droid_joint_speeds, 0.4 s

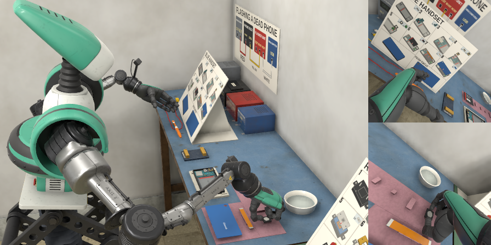R joints 54 52 -50 100 41 -67 41, 588 -244 8, -1 0 -100, 100 0 -1, 10, tips 17 29 106, 18 63 108, 6 43 69, -10 41 62, -22 40 55. L joints -35 39 57 125 96 -59 50, 392 400 142, 38 -82 -42, -80 -52 30, 96, tips 15 12 123, 21 -106 124, 4 -106 125, -13 -107 122, -28 -104 102. Torso joints 204. Base. Camera 172 -1289 842, 16 90 -42, 98 -19 -4

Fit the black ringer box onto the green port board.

[0.03, 0.01, 0.02, 0.03, 0.03, -0.06, -0.01, 0.92, 0.000, 0.000, 0.000, 0.000, 0.000, 0.000, 0.000, 0.000, 0.000, 0.000, 0.000, 0.000, 0.000, 0.000, 0.000, 0.00, 0.00, 0.00, 0.00, 0.00, 0.00, 0.00, 0.00, 0.000, 0.000, 0.000, 0.000, 0.000, 0.000, 0.000, 0.000, 0.000, 0.000, 0.000, 0.000, 0.000, 0.000, 0.000, 0.000, 0.000, 0.000, 0.000]
